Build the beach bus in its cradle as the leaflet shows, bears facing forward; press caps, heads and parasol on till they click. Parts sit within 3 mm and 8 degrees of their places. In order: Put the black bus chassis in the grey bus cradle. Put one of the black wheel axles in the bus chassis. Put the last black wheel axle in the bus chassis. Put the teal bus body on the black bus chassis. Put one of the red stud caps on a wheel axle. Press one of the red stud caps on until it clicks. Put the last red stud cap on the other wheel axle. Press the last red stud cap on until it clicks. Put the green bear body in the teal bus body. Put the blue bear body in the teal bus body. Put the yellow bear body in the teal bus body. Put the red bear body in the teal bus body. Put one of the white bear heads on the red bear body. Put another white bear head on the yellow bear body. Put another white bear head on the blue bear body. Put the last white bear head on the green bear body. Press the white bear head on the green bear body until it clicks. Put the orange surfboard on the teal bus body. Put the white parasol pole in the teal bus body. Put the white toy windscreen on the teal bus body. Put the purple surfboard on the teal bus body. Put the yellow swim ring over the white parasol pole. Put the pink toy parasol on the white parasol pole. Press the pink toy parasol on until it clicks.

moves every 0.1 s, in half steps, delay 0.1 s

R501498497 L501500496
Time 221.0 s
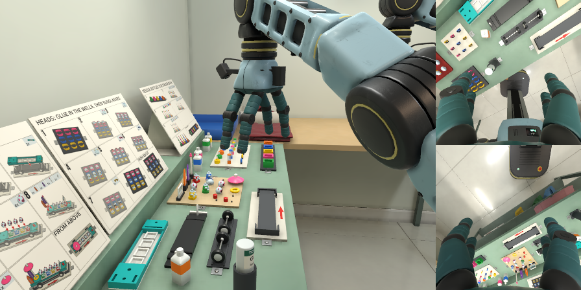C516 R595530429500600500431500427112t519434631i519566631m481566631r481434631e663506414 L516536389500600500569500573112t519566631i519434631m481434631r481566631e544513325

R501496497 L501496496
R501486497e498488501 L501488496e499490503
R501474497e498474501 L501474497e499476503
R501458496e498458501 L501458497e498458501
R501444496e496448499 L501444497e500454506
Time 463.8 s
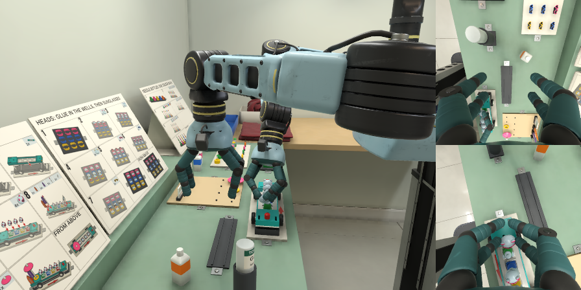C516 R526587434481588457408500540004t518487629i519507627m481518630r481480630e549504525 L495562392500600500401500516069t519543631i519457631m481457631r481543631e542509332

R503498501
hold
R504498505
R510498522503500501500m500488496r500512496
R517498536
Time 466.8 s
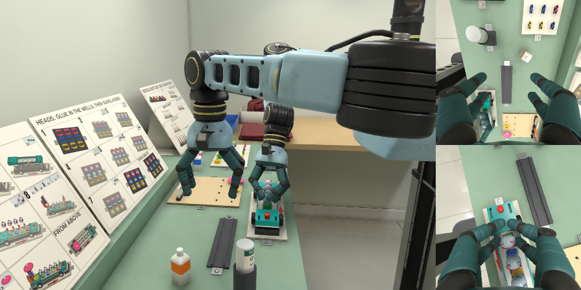C516 R530591441481589458409500541000t518489628i519505626m481517630r481480630e551506531 L495562392500600500401500516069t519543631i519457631m481457631r481543631e542509332

Rt500502500i500497499m500485495r500517495
Rt500502499m500484494r500517494
hold
R501506502t500499500i500501500m500486495r500515495
R501502502m500487496r500514496
R501500502t500497501i500504501m500489496r500512496
R501500502t500490502i500513503m500499499r500502499
R501500502t500483503i500523505m500510501r500492501
Rt500482503i500523504m500514501r500488501
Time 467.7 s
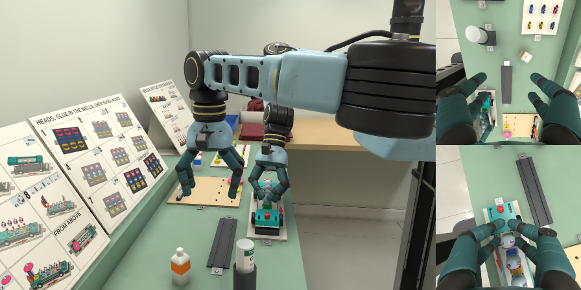C516 R530591441481589458409500541020t518480630i519516629m481520630r481478630e551506531 L495562392500600500401500516069t519543631i519457631m481457631r481543631e542509332

Rm500514501r500488501
Rm500508501r500493501
Rm500503500r500497500
Ri500502500
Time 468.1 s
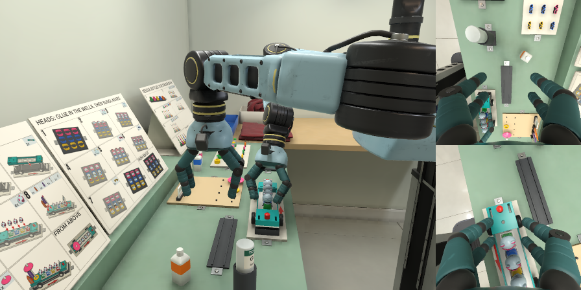C516 R530591441481589458409500541047t518468631i519531631m481532631r481468631e552506531 L495562392500600500401500516069t519543631i519457631m481457631r481543631e542509332

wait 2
R503488501
R503478501
R503470501e506472500
R503468501e507474502
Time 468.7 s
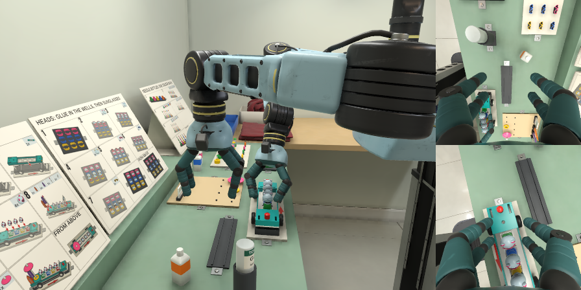C516 R530589441481589458409500541048t518468631i519532631m481532631r481467631e552504531 L495562392500600500401500516069t519543631i519457631m481457631r481543631e542509332

R505468502
R506472504
hold
R503490503
